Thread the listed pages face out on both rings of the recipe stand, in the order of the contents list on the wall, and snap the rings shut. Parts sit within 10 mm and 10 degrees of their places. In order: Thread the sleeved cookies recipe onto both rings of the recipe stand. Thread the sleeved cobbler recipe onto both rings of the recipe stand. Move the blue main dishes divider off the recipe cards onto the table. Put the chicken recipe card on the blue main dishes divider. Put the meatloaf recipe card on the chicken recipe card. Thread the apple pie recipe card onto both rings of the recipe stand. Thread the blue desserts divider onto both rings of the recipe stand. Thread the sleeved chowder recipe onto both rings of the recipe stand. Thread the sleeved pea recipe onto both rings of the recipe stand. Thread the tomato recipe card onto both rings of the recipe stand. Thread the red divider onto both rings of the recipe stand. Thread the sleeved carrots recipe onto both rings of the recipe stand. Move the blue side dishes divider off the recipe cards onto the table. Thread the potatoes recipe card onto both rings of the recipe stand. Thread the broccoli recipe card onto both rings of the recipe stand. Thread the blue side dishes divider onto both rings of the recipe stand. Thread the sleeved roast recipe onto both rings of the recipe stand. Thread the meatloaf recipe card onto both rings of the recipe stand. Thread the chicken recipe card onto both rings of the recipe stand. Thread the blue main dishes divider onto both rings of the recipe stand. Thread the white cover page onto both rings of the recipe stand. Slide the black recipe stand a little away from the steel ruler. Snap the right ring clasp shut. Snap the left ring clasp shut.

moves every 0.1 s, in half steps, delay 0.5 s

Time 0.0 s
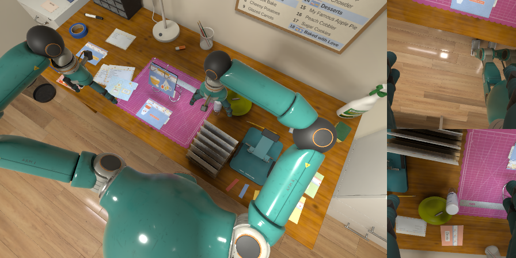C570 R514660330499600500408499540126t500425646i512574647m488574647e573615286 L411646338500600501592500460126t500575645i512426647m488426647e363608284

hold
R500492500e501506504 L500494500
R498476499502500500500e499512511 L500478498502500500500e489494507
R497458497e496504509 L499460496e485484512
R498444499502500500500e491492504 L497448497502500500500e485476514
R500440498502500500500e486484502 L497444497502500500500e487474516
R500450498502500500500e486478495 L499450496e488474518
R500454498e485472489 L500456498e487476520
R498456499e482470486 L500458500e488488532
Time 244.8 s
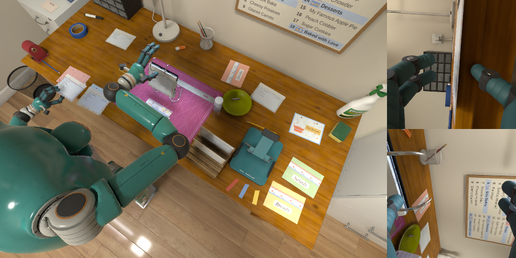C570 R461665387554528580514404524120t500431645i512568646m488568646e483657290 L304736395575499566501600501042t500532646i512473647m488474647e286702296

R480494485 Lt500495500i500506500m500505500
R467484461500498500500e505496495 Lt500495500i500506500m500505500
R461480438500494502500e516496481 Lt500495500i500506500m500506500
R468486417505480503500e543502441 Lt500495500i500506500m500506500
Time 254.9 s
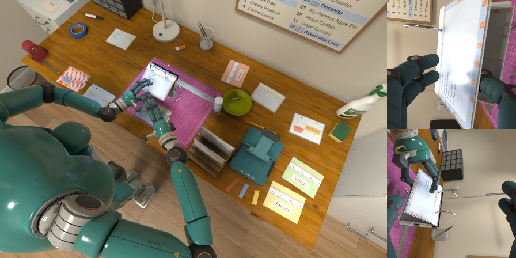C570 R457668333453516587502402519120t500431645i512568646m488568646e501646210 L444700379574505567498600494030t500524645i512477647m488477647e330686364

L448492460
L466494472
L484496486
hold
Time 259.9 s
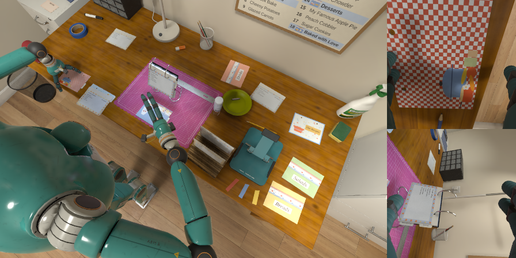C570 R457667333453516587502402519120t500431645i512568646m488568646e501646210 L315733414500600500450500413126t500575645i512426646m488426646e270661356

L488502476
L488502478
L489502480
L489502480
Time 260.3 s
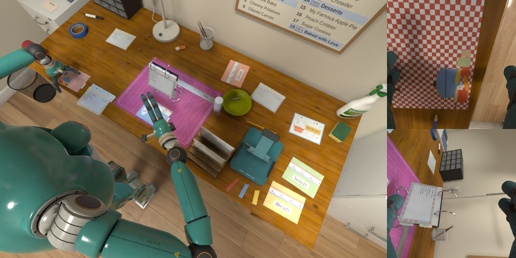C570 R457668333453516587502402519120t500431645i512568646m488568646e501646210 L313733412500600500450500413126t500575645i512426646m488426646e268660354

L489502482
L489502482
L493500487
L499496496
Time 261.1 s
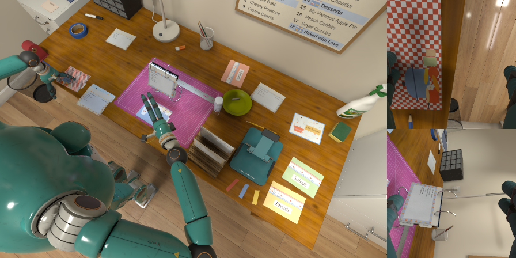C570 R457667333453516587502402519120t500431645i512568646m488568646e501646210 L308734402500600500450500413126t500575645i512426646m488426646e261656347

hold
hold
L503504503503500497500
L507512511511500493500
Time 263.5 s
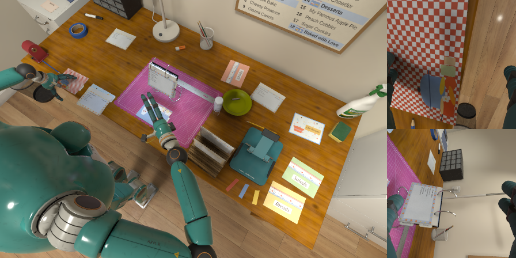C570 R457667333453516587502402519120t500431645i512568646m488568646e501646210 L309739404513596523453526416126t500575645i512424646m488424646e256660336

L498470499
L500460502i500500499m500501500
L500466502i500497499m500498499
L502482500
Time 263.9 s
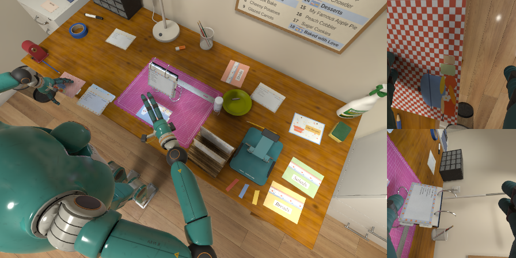C570 R457668333453516587502402519120t500431645i512568646m488568646e501646210 L305739398513596523453527416126t500575645i512424646m488424646e253658331

hold
hold
hold
R498500517500510500500 L498496499504500499500t500495500i500505500m500504500
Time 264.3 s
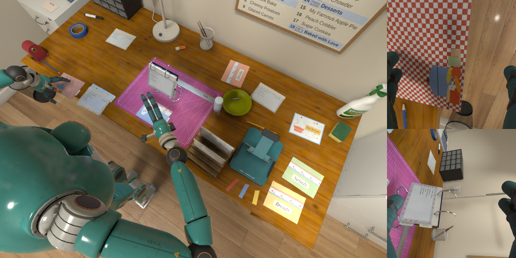C570 R457667333453516587502402519120t500431645i512568646m488568646e501646210 L305733397513597523453526416126t500575645i512428647m488428648e251653330

R495498536502520500500 L495492495505500497500
R491494562507534502500 L493488489507502494500t500495500i500505500m500504500
R491494585510544506500 L490486486510502491500t500496500i500504500m500504500
R489494602508552506500 L488488485514502490500i500505500
R487494611503556503500e494554661 L488490486517504487500t500497500i500504500m500503500
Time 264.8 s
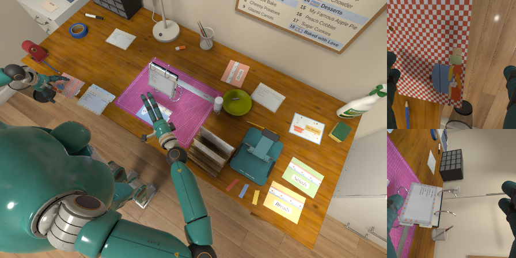C570 R457667333453516587502402519120t500431645i512568646m488568646e501646210 L305732397513597522453526416126t500575645i512426646m488427647e251652330

R483494610493556498500 L489494490521504484500t500497500i500504500m500503500
R480494606482554492500 L488500493523504484500i500504500m500503500
R479494596475552492500 L488502493523504484500t500497500i500504500m500503500
R480494592475552492500e419498676 L488502493523504484500t500497500i500504500m500503500
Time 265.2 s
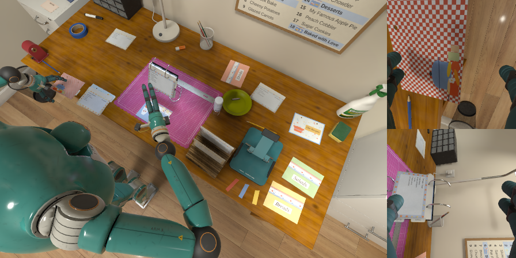C570 R456667346474511596508401513120t500431645i512568646m488568646e504648223 L304729395517595528453532418119t500569646i512432647m488432647e248650325

R486496597477552491500e403490659 L488504493523504484500t500497500i500504500m500503500
R492500599484548494500e398488634 L488504495522504482500t500497500i500504500m500503500
R510506588491532496500e426490583 L490504494522504482500t500497499i500504499m500503499
R525516572496516499500e459494542 L488504493523504484500t500497500i500504500e497490480
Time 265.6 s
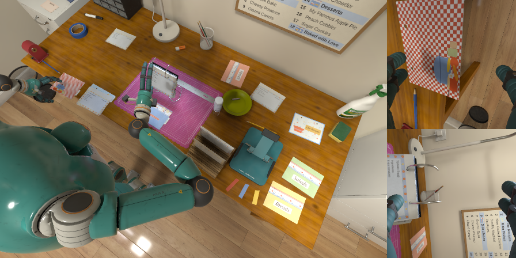C570 R454665369514514598512402513120t500431645i512568646m488568646e500658260 L301728393528587540455549425110t500565646i512438647m488436647e246651312

R518512547 L490500494521504486500t500497500i500505500m500503500e505512470
R502508531 L487502497519502487500t500497500i500506500m500505500e521554445
R490504517 L489504499521504486500t500497500e543592425
R492498508 L491504496523506484500t500497500i500505500m500504500
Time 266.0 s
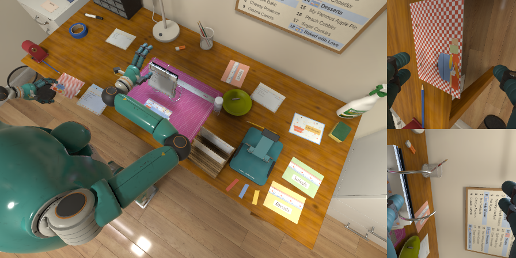C570 R452665389548527583513404523120t500431645i512568646m488568646e481656293 L299728392539575552460565436102t500561646i512443647m488440647e245652301

R497498495 L493504496525506483500t500497500i500505500m500505500
R497496480 L493504496525504485500t500496500i500505500
R494490460 L493508498523504486500t500496500i500505500m500505500
R491484440 L493510498523504484500t500496500i500505500m500505500
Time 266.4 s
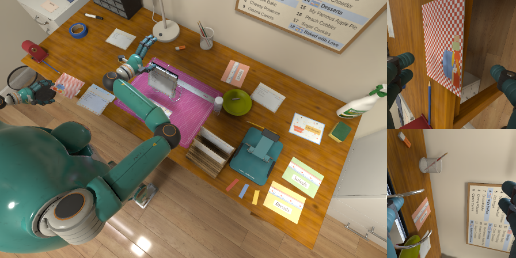C570 R455667400554528579515404524120t500431645i512568646m488568646e474656300 L297728391548562562467578447094t500557646i512448647m488444647e246655294

R520486433e542500462 L494512500523504484500t500496500i500505500m500505500
R564494434e565494438 L496516499523504486500t500496500i500505500m500505500
R589502454e567494431 L500520502523506486500t500496500i500505500m500505500
R589510483e550494444 L501522504523504484500t500496500i500505500m500505500
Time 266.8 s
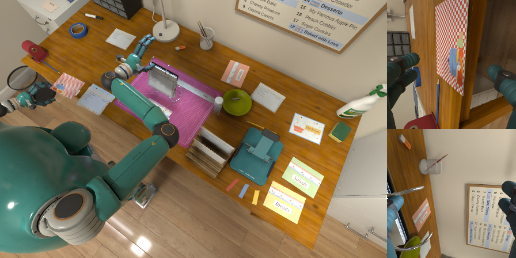C570 R454667399554528579515404524120t500431645i512568646m488568646e474656300 L295729391557544569475589463084t500554646i512454646m488450647e260677280

R560510501 L501518504515502488500t500496500i500505500m500505500
R526504504 Lt500496500i500505500m500505500
L498502500502500500500t500495500i500505500m500505500
Lt500495500i500505500m500505500
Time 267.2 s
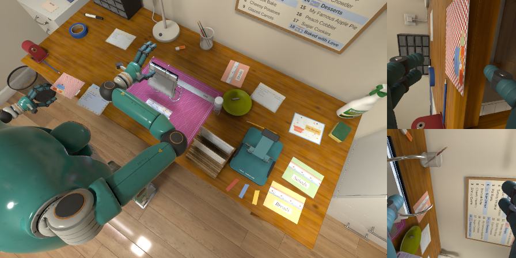C570 R458664386554528580515404524120t500431645i512568646m488568646e483656291 L294731390563525573486597479074t500549646i512460646m488455647e273690279

R500500500 Lt500495500i500505500m500505500
Lt500495500i500505500m500505500
Lt500495500i500505500m500505500
R502502508 L502504501504502499500t500495500i500505500m500505500
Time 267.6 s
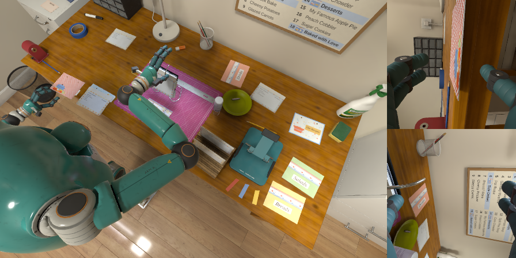C570 R471666384554528580515404524120t500431645i512568646m488568646e490655283 L294734391567511574494599491064t500544646i512465646m488461647e280696284

R509508527 L506514507511502493500t500495500i500505500m500505500
R511510534 L509518512514502490500t500495500i500505500m500505500
R502506522 L517514518510502491500t500495500i500505500m500505500
R495500503 L520506520507502494500t500495500i500505500m500505500
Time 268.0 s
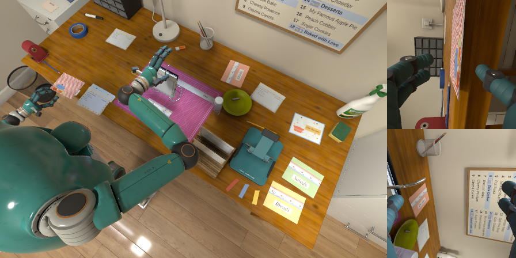C570 R471666384554528579515404524120t500431645i512568646m488568646e490655283 L294734391566511574494599491052t500538646i512471647m488466647e280697284

R495496487 L520502520t500494500i500505500m500505500
R490492470 L518500520t500494500i500505500m500505500
R476484448e513496484 L518500520t500494500i500505500m500505500
R466482430502490501500e526496464 L514500515t500494500i500505500m500505500
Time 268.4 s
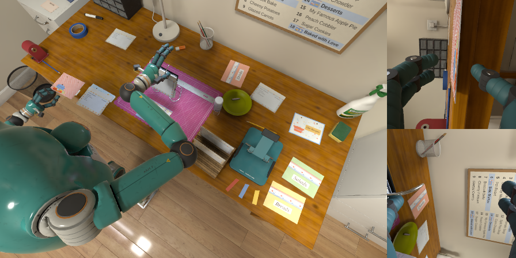C570 R473667388554528579515404524120t500431645i512568646m488568646e489655284 L295736392568503574498600497041t500532646i512477646m488472647e283699289

R465488414505472503500e548496422 L511500512t500494500i500505500m500505500
R477500409512458505500e560498381 L508500506t500494500i500505500m500505500
R487504417518452508500 Lt500494500i500505500m500506500
R493508425521448509500 Lt500494500i500505500m500506500
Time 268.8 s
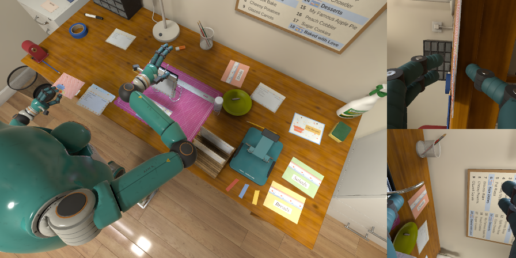C570 R471666386554528579515404524120t500431645i512568646m488568646e489656284 L299737396568499573501600500028t500526646i512483646m488478647e285702293

R493506425520446507500 Lt500494500i500505500m500506500
R492510420516444506500 Lt500494500i500505500m500506500
R489512416507442502500 Lt500494500m500506500
R487510417500442500500 Lt500497500m500506500
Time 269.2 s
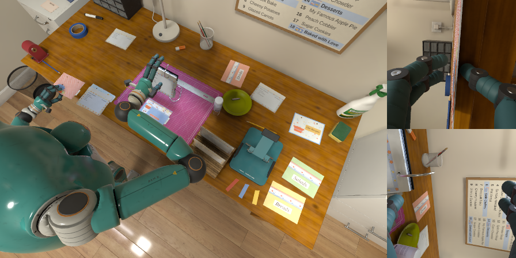C570 R464663369538525589512403522120t500431645i512568646m488568646e498655268 L302737399568499573501600501015t500518646i512488647m488484647e286702295

R486508423495444497500 Lt500495497i500505498m500504498
R492510436493452498500 Lt500489494i500510495m500507496
R495508456498466499500 Lt500484491i500513493m500509494
R497504474500478500500 Lt500485492
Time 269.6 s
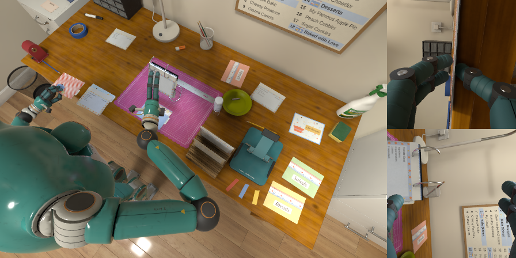C570 R461665353500513599511401512120t500431645i512568646m488568646e504651235 L302737399568499573501600500002t500511646i512494647m488490647e286702295

Lt500485493i500513494m500510496
R500498498 Lm500510496
hold
hold
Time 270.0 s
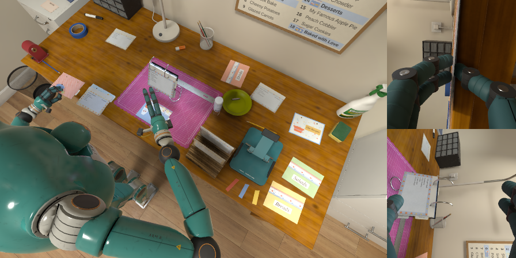C570 R458667337462515591504402518120t500431645i512568646m488568646e502644214 L302737399568499573501600500000t500509645i512495647m488494646e286702295

hold
L497484495
L496464491499500502500e480486472
L501438487497500503500e474478455
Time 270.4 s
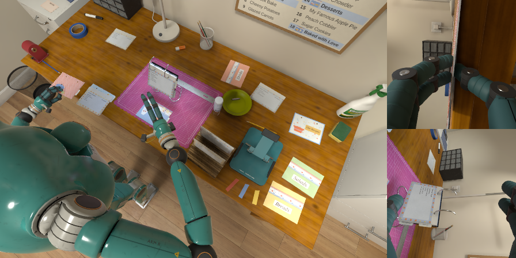C570 R457667333454516587502402519120t500431645i512568646m488568646e501646210 L302737399568499573501600500000t500508645i512496646m488494646e286702295

L515420488495502503500e469472450
R500502500 L552416503489506507500e462468464
L588420523485512512500e442460500
L606420537481520515500
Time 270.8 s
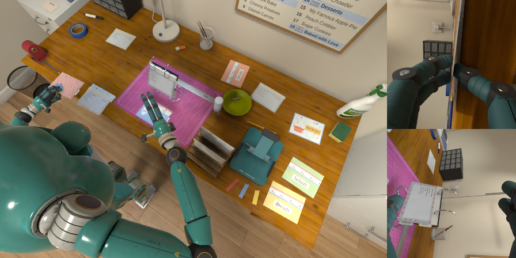C570 R457667333454516587502402518120t500431645i512568646m488568646e501646210 L302735398568500573500600500000t500508645i512496646m488494646e286702294

L607426539480524518500
L604428541480526520500
L602432544480528520500e429410642
L604432550480526520500e458410657
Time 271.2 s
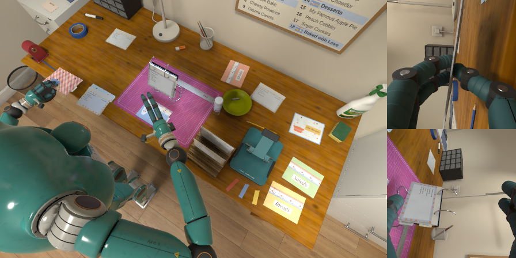C570 R457667333454515587502402518120t500431645i512568646m488568646e501646211 L309719398570508571495600494000t500508645i512496646m488494646e279696285

L605430554480524518500e485404667
L606432551479518516500e509398663
L606428551483512515500e532406649
L604434543483504515500e548416630
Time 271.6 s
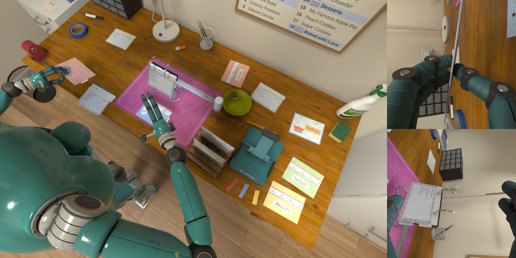C570 R457667333454516587502402518120t500431645i512568646m488568646e501646211 L332703406579527555479596482000t500508645i512496646m488494646e260681301

L603434540484496510500e563452608
L608432528486490508500e573482593
L616430518486484508500e587496589
L620434502484478508500e601500586
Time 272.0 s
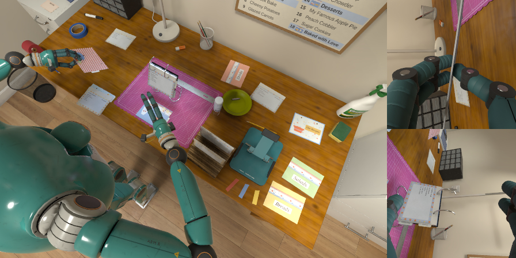C570 R457667333454516587502402518120t500431645i512568646m488568646e501646210 L355689417582544537464589474000t500508645i512496646m488494646e256661336

L623432489486474508500
L625436472484474510500
L622442462483476513500
L621444458481480513500
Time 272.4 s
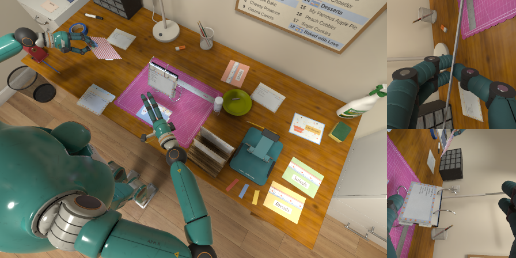C570 R457668333454516587502402519120t500431645i512568646m488568646e501646210 L378675424576555534458582463000t500508645i512496646m488494646e269650360

L621446456481484515500
L622446460479488516500
L622448469477490516500i500514493
L615466474477494514500
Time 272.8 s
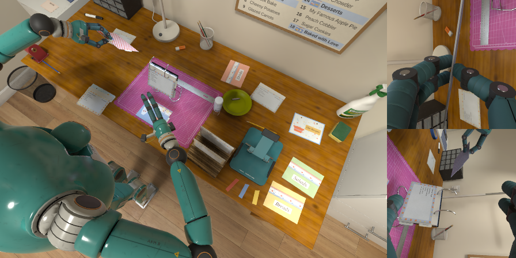C570 R457668333454516587502402518120t500431645i512568646m488568646e501646211 L404662420565565540460574446000t500508645i512496646m488494646e294650377

L604488479476498512500
L582512483480500511500
L561526482486502508500
L542530485489500505500
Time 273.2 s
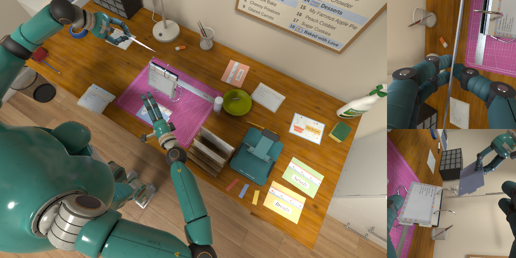C570 R457668333454516587502402518120t500431645i512568646m488568646e501646211 L430651411553577536459560431000t500508645i512496646m488494646e329642387

L528526489492500502500
L517514494496500501500
hold
L500500500
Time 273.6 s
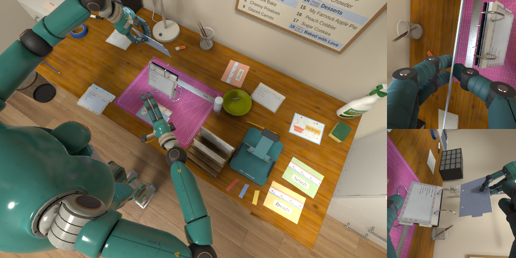C570 R457668333454516587502402518120t500431645i512568646m488568646e501646211 L451651406543587523455543422000t500508645i512496646m488494646e357633382

hold
hold
L498500492498498500500
L496502483496498499500
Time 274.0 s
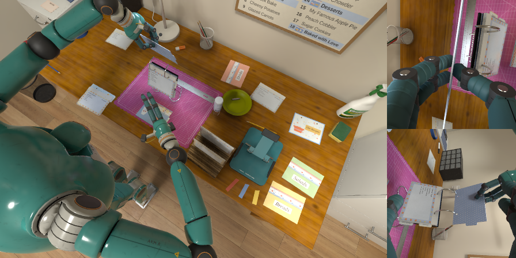C570 R457668333454516587502402518120t500431645i512568646m488568646e501646211 L456655404542589518454538420000t500508645i512496646m488494646e364633379

L494502477496498499500
L490502478496496499500
L494500477496498501500
L500498477496500501500
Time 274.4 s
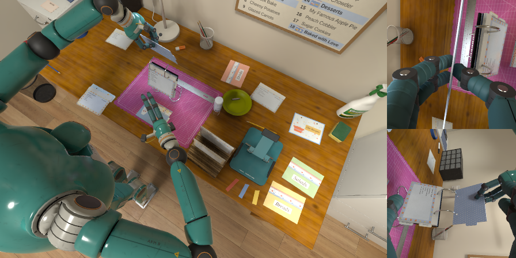C570 R457668333454516587502402518120t500431645i512568646m488568646e501646210 L456655404542589519454538420000t500508645i512496646m488494646e364633379

L500496477
L493500479
L491502488
L495500495
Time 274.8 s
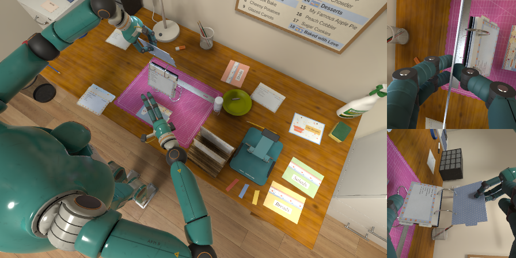C570 R457668333454516587502402518120t500431645i512568646m488568646e501646210 L454656399542589517456536417000t500508645i512496646m488494646e363635380

hold
hold
hold
hold
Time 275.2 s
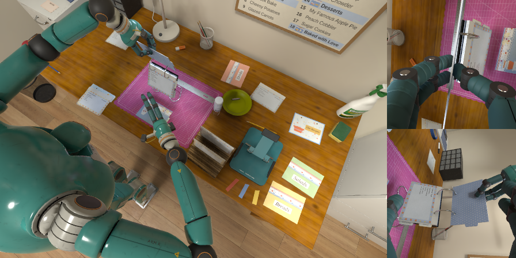C570 R457668333454516587502402518120t500431645i512568646m488568646e501646210 L453656394541590516456535417000t500508645i512496646m488494646e362636380

hold
L502500501
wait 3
L487502489503500497500
L478508477509500494500
L474516470516500490500e456526513
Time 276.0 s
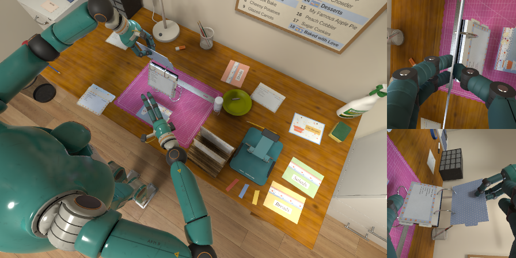C570 R457668333454516587502402518120t500431645i512568646m488568646e501646211 L453656394541590515456535417000t500508645i512496646m488494646e362636380

L474522463521500486500
L475530461525500483500
L478534464525500483500
L486522479516500490500
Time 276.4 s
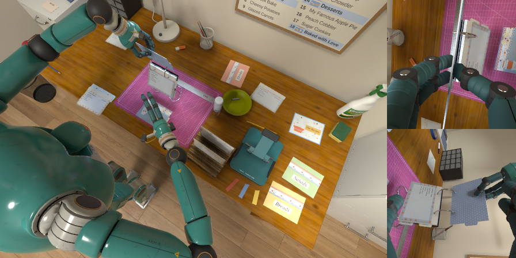C570 R457668333454516587502402518120t500431645i512568646m488568646e501646210 L452656393543589517456537418000t500508645i512496646m488494646e361637380

L496508493
hold
Lt500486493i500515492m500509496
L500500498502500500500t500489495i500511494m500507497
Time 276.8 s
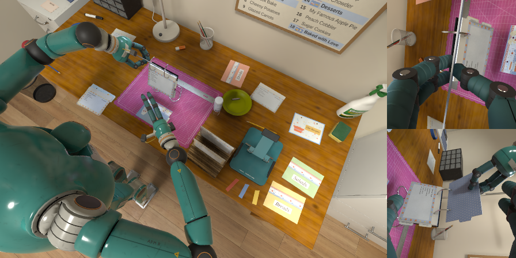C570 R457668333454516587502402518120t500431645i512568646m488568646e501646210 L447661386552580531462554425000t500508645i512496646m488494646e351644383

L496508493509500494500t500496498i500504498m500502499
L490522486516500490500t500501500i500499500m500499500
L487532481523498484500t500502500i500498500m500498500
L486538477530498480500t500503500i500497500m500497500
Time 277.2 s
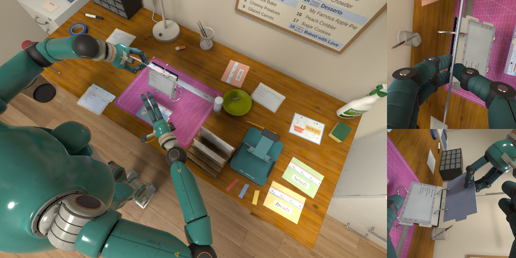C570 R457668333454516587502402518120t500431645i512568646m488568646e501646210 L446663384554576535463559428000t500508645i512496646m488494646e348648383

L486542477532500479500t500504500i500496500m500496500
L488542478531500477500t500512500i500486500m500488500
L491544482533500477500t500513500i500485500m500487500
L494548485534500479500m500489500e473556476
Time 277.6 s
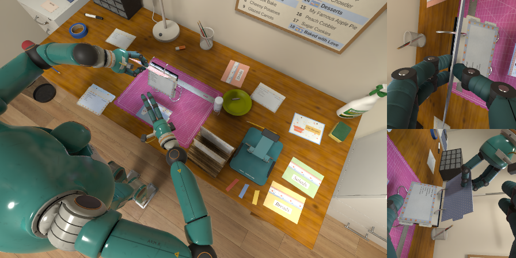C570 R457668333454516587502402518120t500431645i512568646m488568646e501646210 L444666382558570541467567433000t500510645i512494647m488493646e346651382

L500552492534500479500e474554472
L504560499533500477500e475556467
L505566505532500481500e478554464
L507572511531500486500e487548466
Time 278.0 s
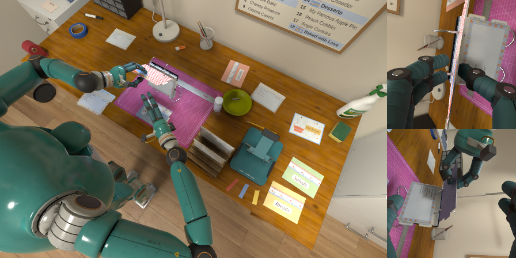C570 R457668333454516587502402518120t500431645i512568646m488568646e501646210 L442674378568548555480585451015t500518645i512486646m488485646e339662380

L510570514530500490500e494538470
L510572514528502497500e502530475
L509566512522502498500e505524478
L505562511516502500500e507522480
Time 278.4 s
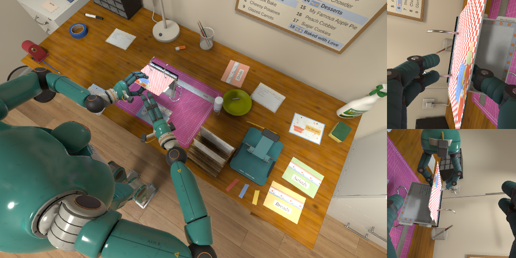C570 R457668333454516587502402518120t500431645i512568646m488568646e501646210 L442686377573523564494596473030t500525645i512478647m488477646e333674374

L494554501508500500500e499520482
L479542489e488518485
L459518469e468514490
L445500456e457510493
